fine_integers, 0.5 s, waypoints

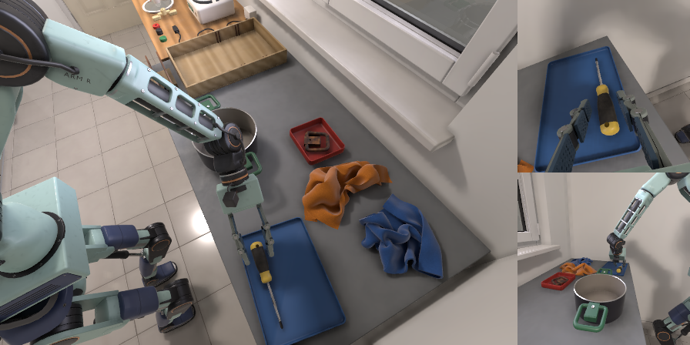R 469 -255 66, -16 -72 -68, -98 21 1, 47. Base. Camera 436 -413 680, 20 49 -85, 87 -49 -7
46901,-25521,6560,15276,-18747,6545,4749,0,0,0

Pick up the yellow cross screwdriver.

47014,-25442,3408,15269,-18755,6541,4749,-56,26,0
